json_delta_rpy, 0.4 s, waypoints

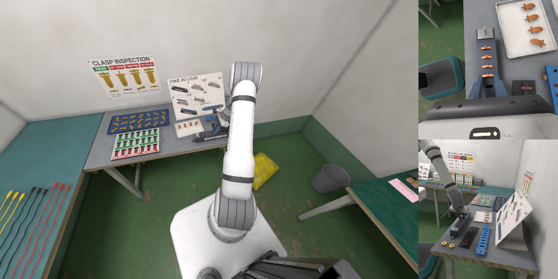R 563 -205 65, 10 47 -88, 97 -22 0, 25. Camera -7 116 766, 57 -28 -77, -44 -90 0

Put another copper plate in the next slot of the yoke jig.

{"arm": {"position": {"x": -1.3, "y": 0.6, "z": -4.4}, "rotation": {"roll": -16.5, "pitch": 3.8, "yaw": -0.3}, "grip": 0.21}}
